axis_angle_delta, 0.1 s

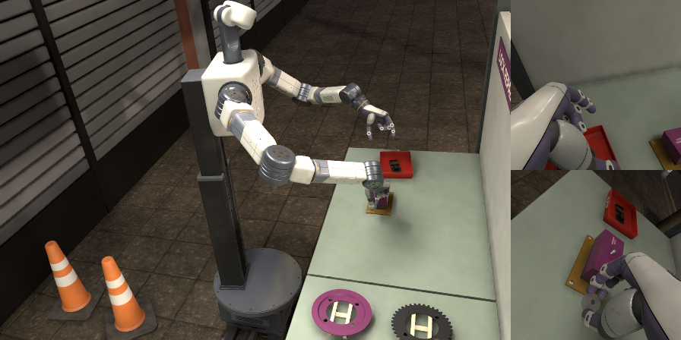R 552 -293 74, 0 0 -100, 25 97 0, 17, tips 15 31 124, 23 64 125, 6 63 125, -9 41 57, -21 40 52. L 606 26 184, 10 -56 -82, -98 7 -17, 49, tips 15 -3 125, 15 -90 126, 6 -44 74, -10 -40 66, -22 -39 59. Base. Camera 462 -1702 1101, -19 84 -51, 98 15 -13

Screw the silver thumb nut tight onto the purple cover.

right position: 0.7 2.2 2.0; rotation: 0.00 0.00 1.00 8.6; gripper: 0.3; thumb: 0.1 1.4 -0.4; index: -0.1 -0.8 -0.3; middle: 0.1 -0.6 -0.3; ring: -0.1 0.0 0.0; little: 0.0 0.0 0.0
left position: 0.0 0.0 0.0; gripper: 4.9; thumb: 0.0 0.0 0.0; index: 0.0 0.0 0.0; middle: 0.0 0.0 -0.1; ring: 0.0 0.0 -0.1; little: 0.0 0.0 -0.1
base: 0.0 0.0 0.0
